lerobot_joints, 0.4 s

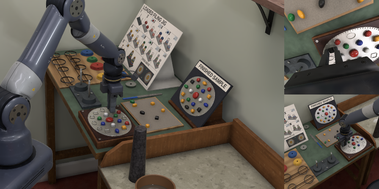R joints 16 46 84 0 50 27, 520 -134 51, 0 0 -100, -69 -72 0, 19. Torso joints 505. Camera -943 -818 972, 83 32 -47, 39 -92 7
{"j1.pos": 16.4, "j2.pos": 46.5, "j3.pos": 84.0, "j4.pos": 0.3, "j5.pos": 49.6, "j6.pos": 27.3, "grip.pos": 17, "t1.pos": 504.7}

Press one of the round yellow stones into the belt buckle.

{"j1.pos": 16.6, "j2.pos": 45.4, "j3.pos": 83.2, "j4.pos": 0.3, "j5.pos": 51.5, "j6.pos": 27.1, "grip.pos": 17, "t1.pos": 505.0}
